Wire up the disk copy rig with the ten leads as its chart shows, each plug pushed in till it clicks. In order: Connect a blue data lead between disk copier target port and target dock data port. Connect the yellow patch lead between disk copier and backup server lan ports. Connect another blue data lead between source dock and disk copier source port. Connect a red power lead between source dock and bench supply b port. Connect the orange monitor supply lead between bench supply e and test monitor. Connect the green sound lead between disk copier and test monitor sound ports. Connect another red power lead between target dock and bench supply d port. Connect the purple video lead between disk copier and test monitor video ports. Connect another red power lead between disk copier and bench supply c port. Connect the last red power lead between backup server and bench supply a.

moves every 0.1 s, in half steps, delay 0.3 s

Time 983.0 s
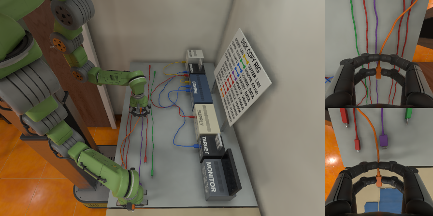C551 R479707291500600503600500504000t519493631i518506631m482512629r482488630e414659331 L475706402501600497400500497000t518507631i518495630m482488630r482512629e403654430

hold
hold
hold
hold
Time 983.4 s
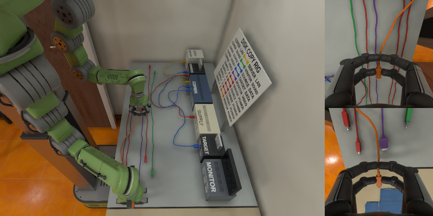C551 R478707293500600503600499504000t519493631i518506631m482512629r482488630e415659331 L475706404501600497400501497000t518507631i518495630m482488630r482512629e403654431

hold
hold
hold
hold
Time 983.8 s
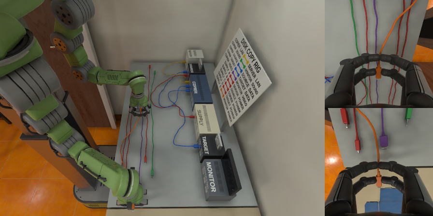C551 R479707292500600503600500504000t519493631i518505631m482512629r482488630e415659331 L475706403501600497400501497000t518507631i518495630m482488630r482512629e403654431

R510500502500492500500 L510500494500508500500
R520500505500484500500 L522500489500516500500
R534498507500474500500 L535500481500526500500
R542498509502466500500 L543500479498534500500
